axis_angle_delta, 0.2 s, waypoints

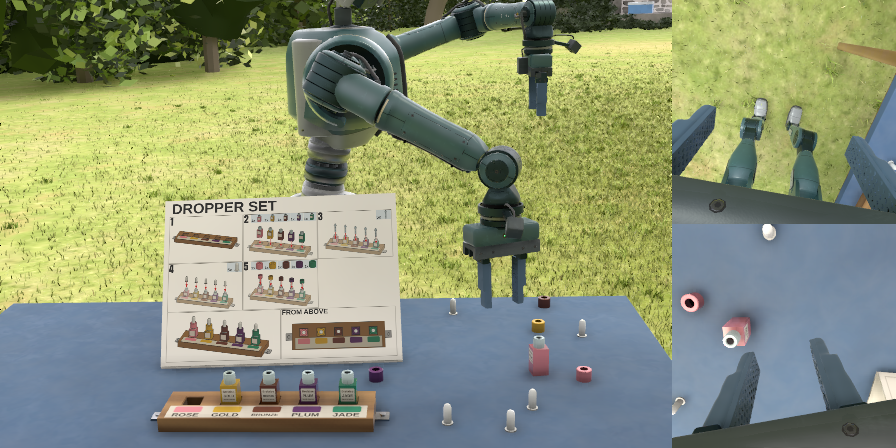R 309 -631 141, 2 -3 -100, -93 -36 0, 44. L 460 62 350, 0 0 -100, 0 -100 0, 110. Base. Camera 169 -1948 612, -9 96 -25, 100 8 -4

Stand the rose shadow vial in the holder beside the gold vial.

right position: 5.8 2.2 -3.9; rotation: 0.15 0.02 -0.99 9.1
left position: 0.0 0.0 0.0
base: 0.0 0.0 0.0
